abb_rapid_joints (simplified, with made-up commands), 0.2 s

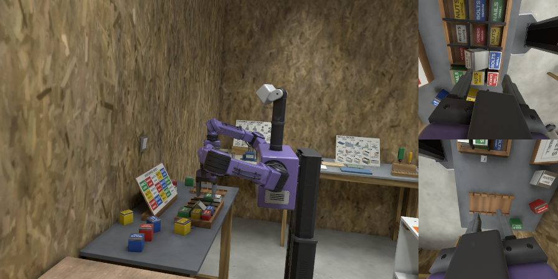R joints 139 83 62 121 -25 -132 -10, 390 -350 221, 0 0 -100, 99 14 0, 37. L joints 110 35 79 121 -44 -97 8, 375 54 136, -1 -3 -100, -97 25 1, 68. Torso joints 741. Base. Camera 232 1721 682, 8 -98 -16, -99 -9 5
T_ROB_R: MoveAbsJ [139.2,82.6,62.2,120.9,-25.3,-132.3,-10.5], v10, fine, tool0;
T_ROB_R: g_MoveTo 36.6;
T_ROB_L: MoveAbsJ [110.5,34.8,79.2,120.6,-44.4,-97.1,8.1], v10, fine, tool0;
T_ROB_L: g_MoveTo 68.2;
Set_torso [740.6];
Set_base [0.0,0.0,0.0];

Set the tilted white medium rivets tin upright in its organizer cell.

T_ROB_R: MoveAbsJ [139.0,82.5,62.2,120.6,-25.4,-132.1,-10.7], v10, fine, tool0;
T_ROB_L: MoveAbsJ [108.7,29.8,77.4,110.1,-35.5,-101.3,4.4], v300, fine, tool0;
T_ROB_L: g_MoveTo 65.2;
Set_base [0.1,0.0,0.0];
